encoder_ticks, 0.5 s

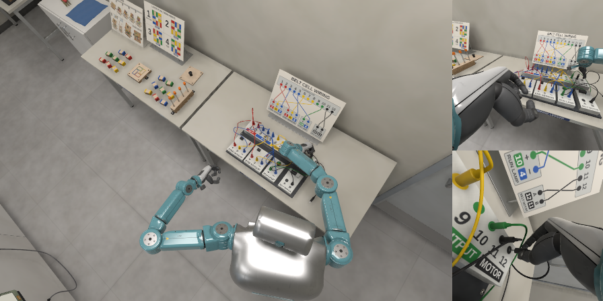R joints 86 -2 -92 46 37 -106 71, 601 -156 921, -28 -48 -83, 82 -57 6, 1, tips 16 35 125, 16 57 126, 7 45 64. L joints 69 112 -71 131 126 -27 19, 376 324 1061, 7 -70 -71, -100 -9 0, 9, tips 18 -30 106, 18 -64 108, 6 -43 74. Torso joints 297. Base. Camera -11 54 2387, 37 18 -91, 16 -98 -13
3025,2026,1000,2577,2474,846,2853,1,16,35,125,16,57,126,7,45,64,2833,3326,1243,3544,3481,1743,2263,9,18,-30,106,18,-64,108,6,-43,74,297,0,0,2048

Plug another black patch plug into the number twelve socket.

3016,2016,996,2556,2469,855,2851,0,17,44,122,17,47,123,7,45,64,2832,3326,1243,3544,3481,1743,2264,9,18,-30,106,18,-64,108,6,-44,75,298,0,0,2048
